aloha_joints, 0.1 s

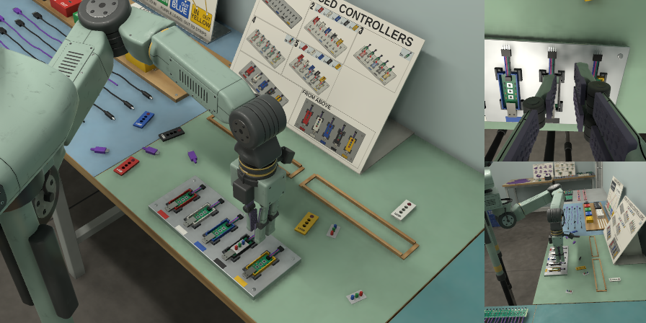R joints -9 104 86 125 76 83 -95, 449 -323 65, -1 -2 -100, -35 -94 2, 18. Torso joints 605. Base. Camera -309 -611 1006, 66 28 -69, 39 -92 0
[-0.162, 1.819, 1.506, 2.183, 1.334, 1.457, -1.661, 0.15, 0.605, 0.000, 0.000, 0.000]

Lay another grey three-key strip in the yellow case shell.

[-0.058, 1.824, 1.557, 1.990, 1.337, 1.470, -1.680, 0.15, 0.605, 0.000, 0.000, 0.000]
